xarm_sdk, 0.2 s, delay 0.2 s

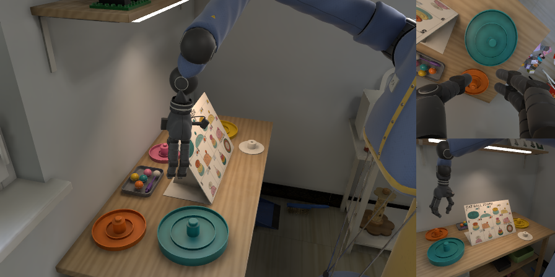R 781 173 263, 11 11 -99, -36 93 6, 45, tips 0 -38 177, 15 29 178, -15 29 178. Camera 584 960 827, 11 -86 -50, -99 -14 2
arm.set_servo_cartesian([781.1, 173.3, 262.5, 176.4, 7.9, -159.3])
arm.set_gripper_position(249)
arm.move_thumb(0.0, -38.5, 176.8)
arm.move_index(15.2, 28.7, 178.1)
arm.move_middle(-15.2, 28.7, 178.1)

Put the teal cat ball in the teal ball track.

arm.set_servo_cartesian([827.3, 129.1, 243.1, 175.9, 10.6, -153.3])
arm.set_gripper_position(159)
arm.move_thumb(0.0, -28.2, 176.8)
arm.move_index(15.2, 25.7, 178.1)
arm.move_middle(-15.2, 25.7, 178.1)
